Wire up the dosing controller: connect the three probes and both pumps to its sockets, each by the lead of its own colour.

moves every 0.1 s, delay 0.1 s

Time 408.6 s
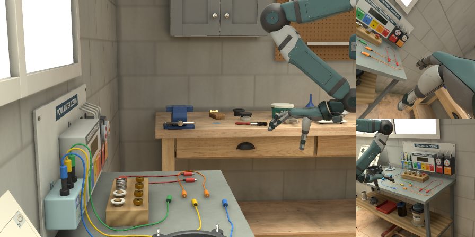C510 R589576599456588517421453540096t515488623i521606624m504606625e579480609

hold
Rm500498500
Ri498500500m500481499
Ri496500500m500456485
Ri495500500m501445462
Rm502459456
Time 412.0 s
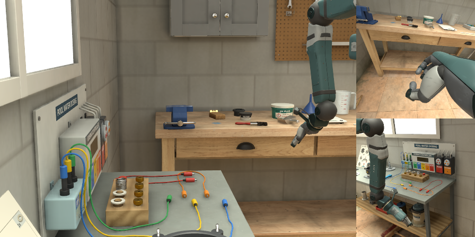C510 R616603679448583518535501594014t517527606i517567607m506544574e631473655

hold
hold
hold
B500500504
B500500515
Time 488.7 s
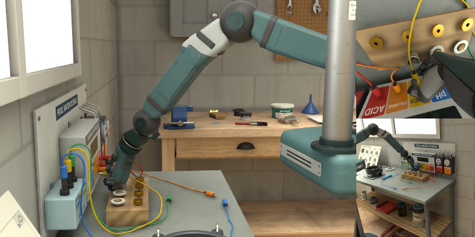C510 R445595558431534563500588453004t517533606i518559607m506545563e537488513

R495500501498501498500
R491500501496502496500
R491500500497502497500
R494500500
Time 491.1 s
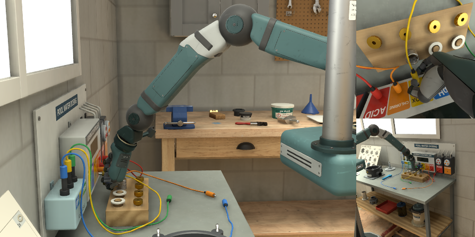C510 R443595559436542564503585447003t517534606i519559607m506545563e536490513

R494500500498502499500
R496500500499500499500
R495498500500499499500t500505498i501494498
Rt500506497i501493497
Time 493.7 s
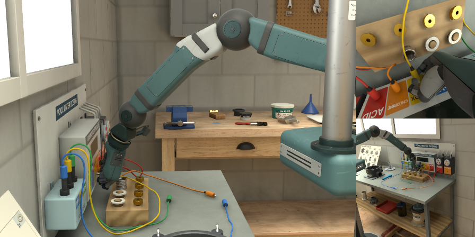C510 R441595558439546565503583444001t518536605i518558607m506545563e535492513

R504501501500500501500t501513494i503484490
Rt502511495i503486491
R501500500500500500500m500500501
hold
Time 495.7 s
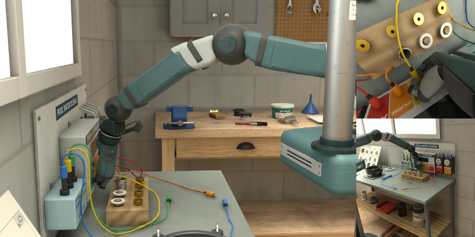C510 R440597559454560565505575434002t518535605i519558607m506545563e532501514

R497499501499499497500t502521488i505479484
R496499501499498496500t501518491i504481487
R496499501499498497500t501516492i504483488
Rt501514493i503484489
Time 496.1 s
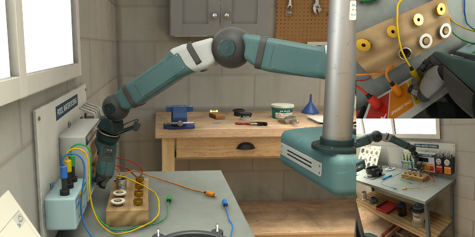C510 R440597559456563564509574434001t518535605i519558607m506545563e532503514

R498500500500500500500t501513494i503485490
Ri503486491
Rt500512495
Ri503487492
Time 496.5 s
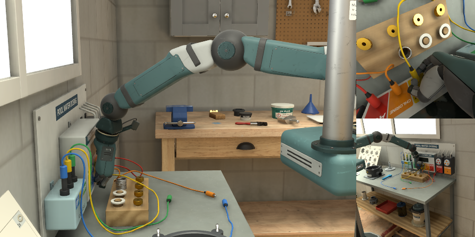C510 R440597559456563564510574434002t518535605i519558607m506545563e531504514

hold
R500499501t501511495
R502500500t500509497i502490495
R502500500t500503499i501496498
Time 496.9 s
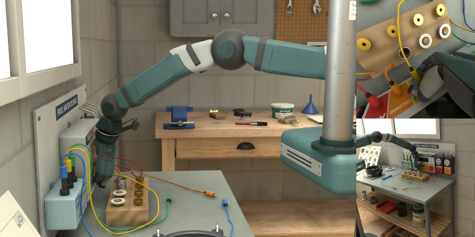C510 R440597559456563564510574434002t518534606i518558607m506545563e531504514

Rt500499500i500501500
Rt500497499i499503499
Rt500495499i499504499
Rt500492502i499508500m500499505
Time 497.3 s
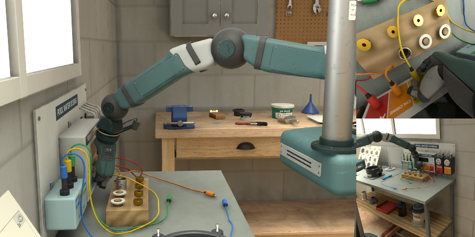C510 R440597559456563564510574434006t518532606i518560607m506545563e532503514

Rt500495501m500498507
Rt500498500i500504500m500499508
Rt500501499i500501500m500500506
R503499500502499504500m500501504
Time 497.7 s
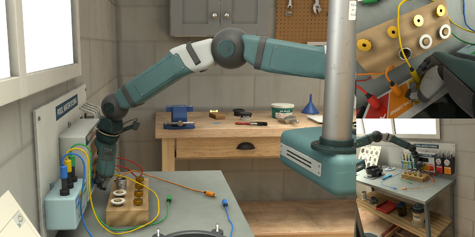C510 R440597559456563564510574434014t517526606i517567607m506543571e532503514

R506499500504497507500
R508498500505497509500m500500502
R507499499505497509500m500500501
R504500499
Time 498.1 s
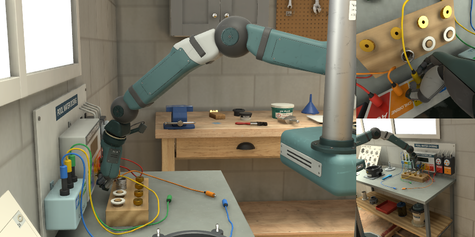C510 R442596559448555566505578438014t517527606i517567607m506544574e533496514

hold
hold
hold
R499501500t500505500i500495500
hold
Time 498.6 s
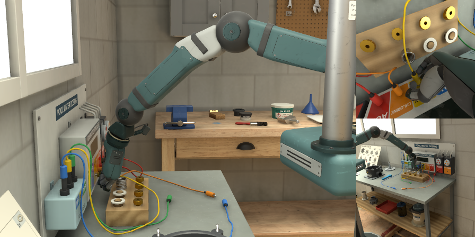C510 R443596559446552566503580439014t517527606i517567607m506544574e534494514

hold
Ri500495500
hold
Rt500502500i500495500
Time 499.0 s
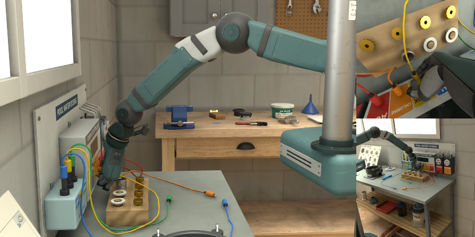C510 R442596559446552566503580439006t517532606i518562608m506544574e534494514

Rt500503500i500497500
Rt500500499i500498499
Rt501504497i501494496m500500498
Rt501509495i502490494m500500497
Rt501511495i502489494m500500497
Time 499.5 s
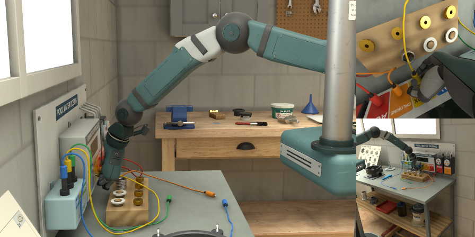C510 R442596559446552566503580439003t518533605i518558607m506544573e534494514

R501499500t501511495i502488494m500500497
R501498500t501512495m500500497
Rm500500497
Rm500500497
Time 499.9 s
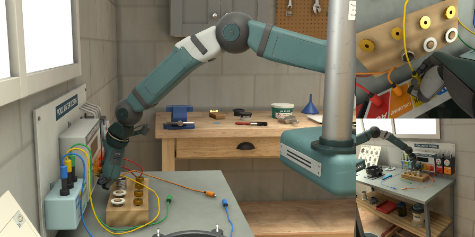C510 R442596559446552566503579439002t517534606i518558608m506544569e534494514

hold
Rm500500497
R500499500t502514492i503485491m500500497
R498498501501498501500t503523485i505478484m500501498
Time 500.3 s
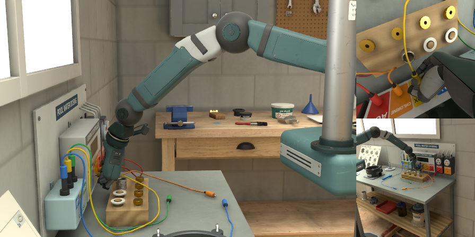C510 R443596559446552566503579439002t517534606i518558608m506544566e534494514

R497498501502496501500t504527482i506474480m500501498
R496498500502496500500t504527481i506473479
R494497500501497498500
R493497500500497497500
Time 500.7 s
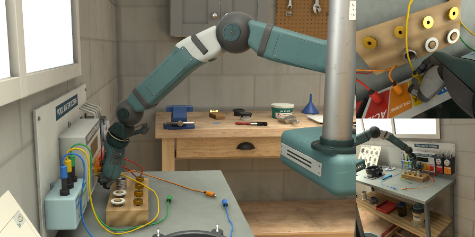C510 R442596559443551565506581441001t518536605i519558608m506545563e534494514

R493497500500498498500t504525483
R491497499500498498500
R490497499500497498500
R490497500500497498500
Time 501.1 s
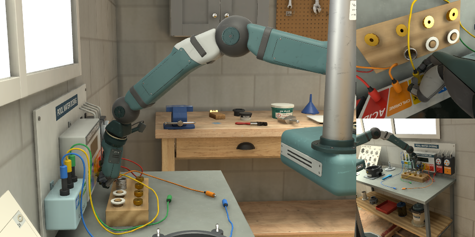C510 R441596559444554563512580441000t520537604i519558608m506545563e534496514

R489496500500498499500
hold
R491496500500499500500
hold
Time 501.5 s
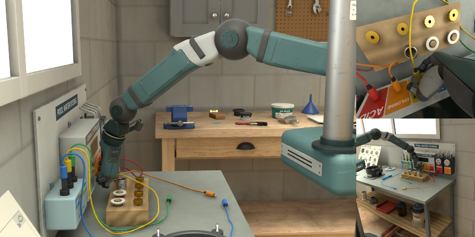C510 R440596559444555561515580442000t522538603i519559608m506545563e533498514

hold
R492497501
R491497502500499500500
R490497502
R489497502500500500500
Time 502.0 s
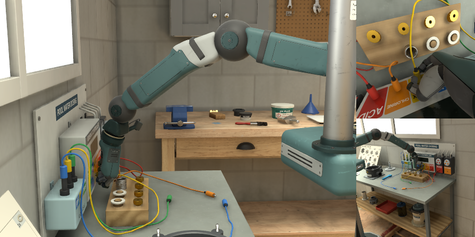C510 R440596560443556561517580442000t522540601i518559609m506545563e533499514

Rt500519489i506474477
Rt501520487i506476479
Rt501521486
Rt501522484i506475479
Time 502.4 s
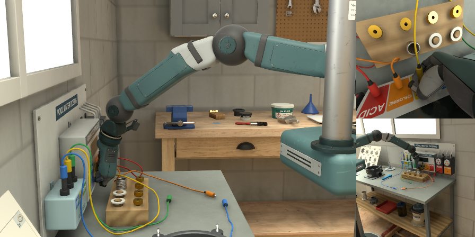C510 R438597561443556561517580442000t521543603i519552607m506545563e532501515

Rt501523482i506476479
R499496498
R501498500i506476478
R502499500t500516489i504484486m500500502
R501499500500500500500t497498498i500501496m500499504
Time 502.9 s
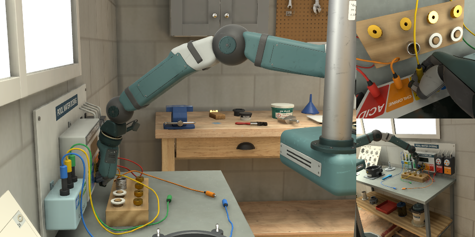C510 R438597561443555561517580443000t522543604i519551607m506545563e532501515

Rt496486502i498515500m500499509
Rt496484503i498515500m500499507
Rt496483504i498514500m500500507
R499499501t496486503m500500505
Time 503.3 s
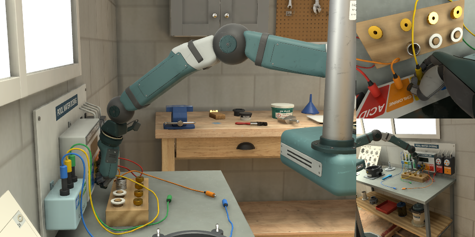C510 R439597561443555561516580443003t520535605i518563608m506543569e532501515

Rt495489501i500502500m500501506
R499499501500500500500i500499500m499501506
R500500499500502501500t494495499m499501506
R502500498499504502500t495498499
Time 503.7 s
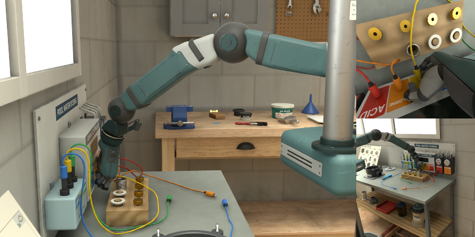C510 R439596560443555561516580443018t519523607i517568608m506543574e533500515

R505500497499505503500m500501504
R506500497499506503500t497502500
R507499497498506503500t500504500m501500500
R506498497498505503500t502505500m500500498
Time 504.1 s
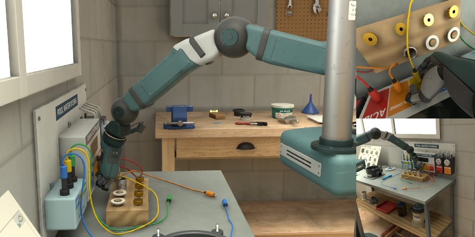C510 R441596560445553564508580440020t514521606i517568608m506544578e534496514

R504499497499503502500t503504500
Rm500499498
R501500500m500500498
Rm500500498
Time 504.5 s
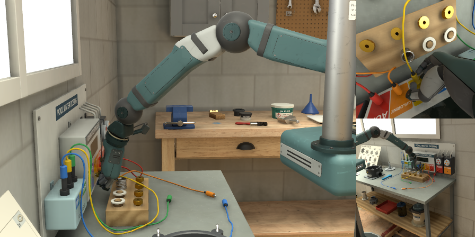C510 R442596559447553566503579439014t517527606i517567608m506543576e534494514

hold
R499501500
R498502501t501504500i501495500
hold
R499500501500500501500i501495500
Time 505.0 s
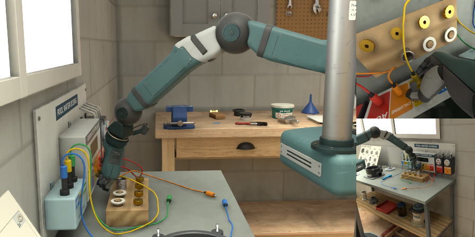C510 R442596559447553566503579439013t517528606i517566608m506544575e534495514

Rt500502500i500495500
Rt500502500i500495500
Rt500502500i500495500
R500499500t500503500i500501500
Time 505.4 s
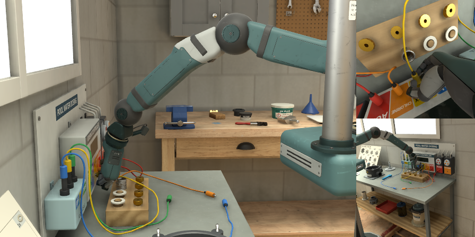C510 R442596559446552566502579439005t518532606i518560608m506544574e534495514

Rt500500499i500498499
Rt500505497i501493496m500500498
Rt501509495i502488494m500500497
Rt501511494i502488493m500500497
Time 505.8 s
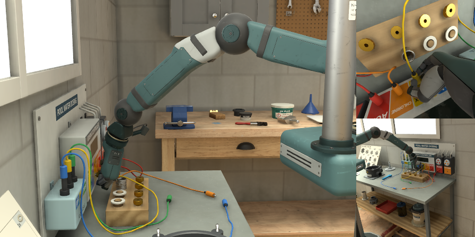C510 R442596559446552566502579439003t518533606i518559608m506544573e534495514

R501498499t501511495i502487494m500500497
Rm500500497
R500498499i503487493m500500497
Rm500500497
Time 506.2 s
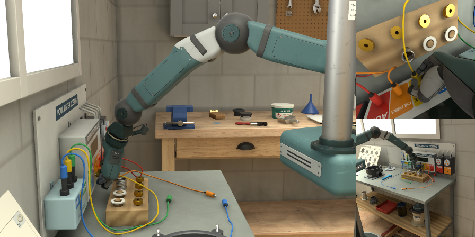C510 R442596559446553566502579439002t517534606i518558608m506544569e534494514

hold
Rm500500497
R500498500500500500500t502514492i503485490m500500497
R499497500500498498500t503522486i505477483
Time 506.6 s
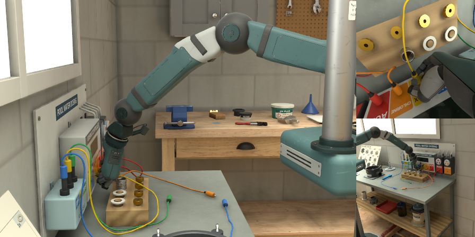C510 R442596559446553566502579439002t517534606i518558608m506544566e534494514

R497496500501496496500t504526482i506474478m500501498
R496497500501496496500t504527482i506473478
R494497500500497497500
R493497500500497498500
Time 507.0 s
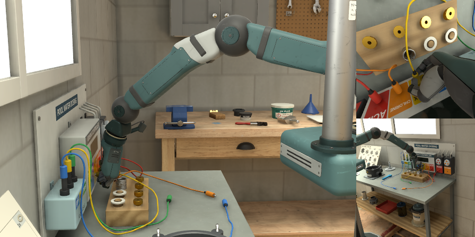C510 R442596559446555564509579439001t518536605i519558608m506545564e534496514

R492497500500497498500i506472477m500500499
R491496500500497498500
R490496500500498498500
hold
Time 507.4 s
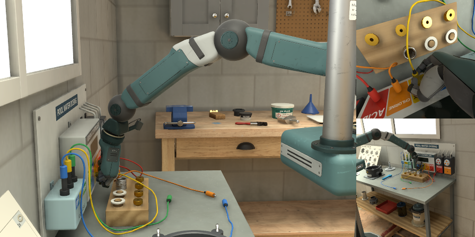C510 R441596559446557562515579440000t519537605i519559608m506545563e533498514

hold
hold
hold
R496498498500503505500
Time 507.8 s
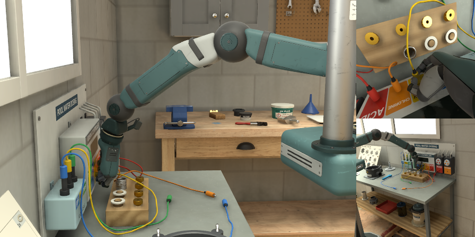C510 R440596559446558562515578440000t520537605i519559608m506545563e533499514

R500499497500506508500
R502499498500506507500
R502498499500503504500
R502498499
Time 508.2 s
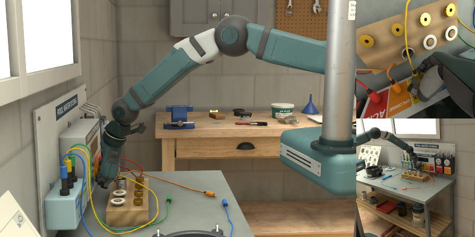C510 R441596559446553565505579439000t519537605i519559608m506545563e534496514

R501498498500501501500
Rt503525481i506472477
hold
Rt502520486i504477484
Rt500507496i501491496
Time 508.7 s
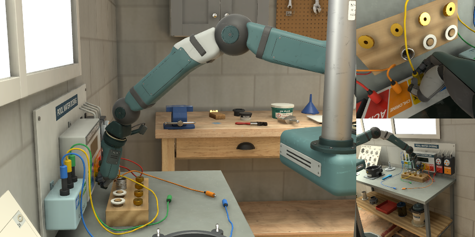C510 R441596559446553566504579439000t519537605i519559609m506545563e534495514

R502498498t500499500i500501500
R504495495500499500500t500497500i500503500
R509492492t500496500i500504499
R517485490499501501500t499491501i499507498m500499505
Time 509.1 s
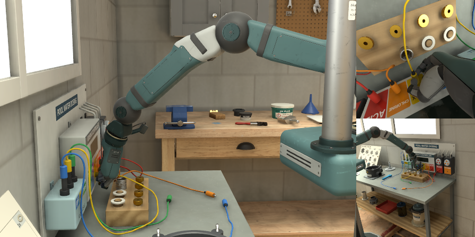C510 R442595557445552565504580440005t518534605i518562609m506545563e534494513

R525480491498504502500t499493502m500498507
R535479494496510504500t499496500i499503499m500499509
R543482497494517507500m500500506
R548489498492521509500m500501504
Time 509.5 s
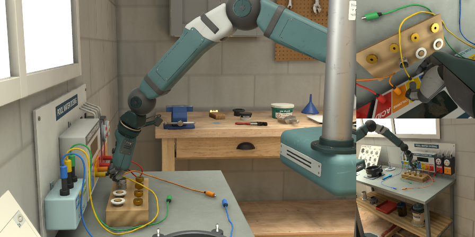C510 R454587554450552569494577437014t517527606i517568608m506543571e540481511

R549497497491523510500
R547504497491524511500m500500502
R545506498490524511500m500500501
R544507498490523512500t500500501
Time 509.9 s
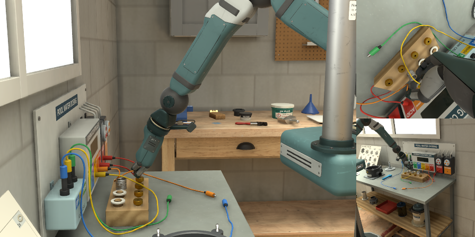C510 R474586553466555576461566436014t517527606i517567607m506543574e549468510

R542507498490523512500
R541508498490523512500
R540508498489523512500
R540509499489523513500
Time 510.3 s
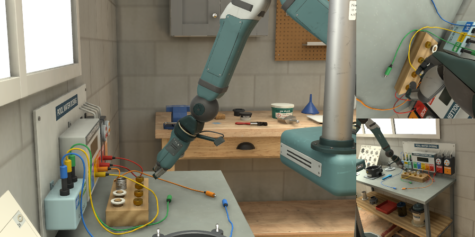C510 R492590552482562577430547445014t517527607i517567607m506543574e554463511

R541511499490522513500
R541514499490522513500
R542515499490522514500
R544518500490522514500
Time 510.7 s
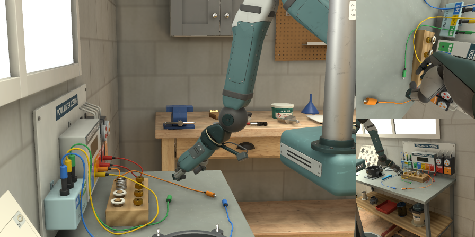C510 R510595551493571570409524467014t517527607i517567607m506543574e557462515

R544521500490521513500
R540522500492519511500
R533520500494515509500
R525516500497509506500
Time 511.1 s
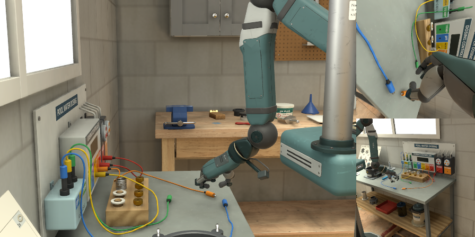C510 R527603550498579562400504493014t517527607i517567607m506543574e555469523

R518513500499505502500
R509507500
R503502500500501500500
hold
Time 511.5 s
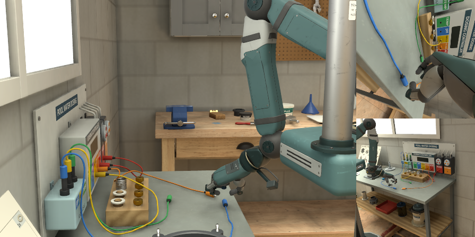C510 R533608550500580560400500499014t517527607i517567607m506543574e553476529

hold
R501510503502499500500
R501518505504499500500
R501521506
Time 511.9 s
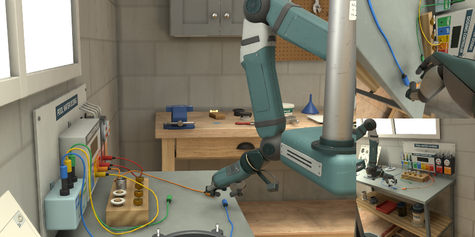C510 R533610551499579561400500499014t517527607i517567607m506543574e552478530

R500517506502500500500
R500512505
R500508503
hold
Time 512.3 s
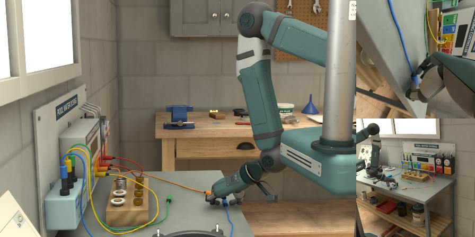C510 R533617553499577564400500499014t517527607i517567607m506543574e549486533

hold
Rt501505500i501496500
hold
Ri500496500
Ri500496501
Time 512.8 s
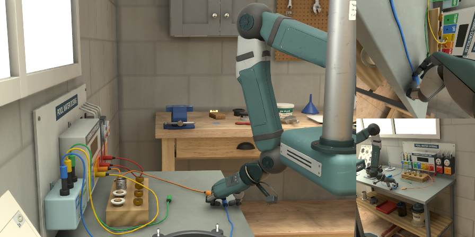C510 R533617553499577564400500499011t517529606i518566607m506543574e549487534

Ri500496501
Rt500501500i500496500
R501502501t500502500i500495500
Rt500503500
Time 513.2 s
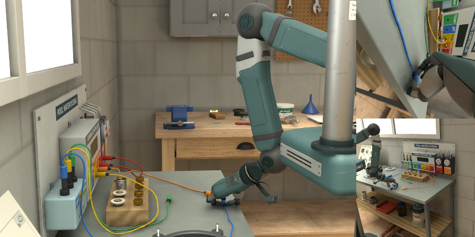C510 R533617553499577564400500499006t517532606i518561608m506543574e549487534

Rt501500500i500500501
Rt501503498i501496498m500500499
R501502500t501508496i501492496m500500497
Rt501511494i502489494
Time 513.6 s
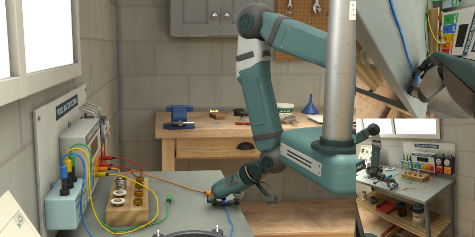C510 R533617553499577564400500499004t517533606i518560607m506543574e549487534

R501501500499500499500m500500497
R501501500496502499500t501512495i502488494m500500497
R501501500494505500500m500500497
R501501500492506500500m500500497
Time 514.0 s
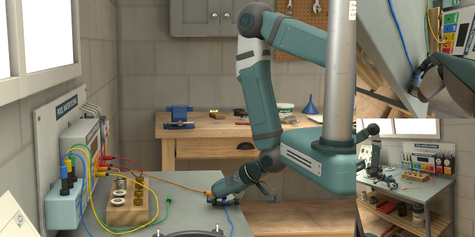C510 R533617553500578562400500500003t517534605i518560607m506544570e550486534

R501501500493506500500
R501501500495504500500m500500497
Rt501508496i502491496
Rt500503499i500497499m500500501
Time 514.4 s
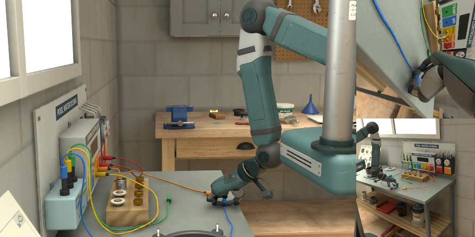C510 R533617553504584554400500508002t517535606i518560607m506544567e551483533

Rt500499500i500501500
Rt500497500i500503500
hold
hold
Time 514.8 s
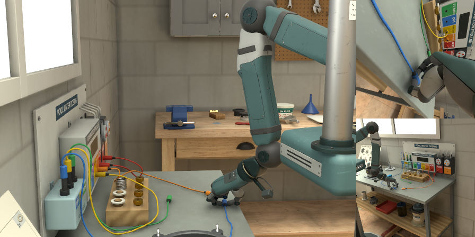C510 R533617553504584554400500508004t517533606i518561607m506544567e551483533

Rt500504501i500497501m500500507
hold
hold
Rt501502498i500498499m500500501
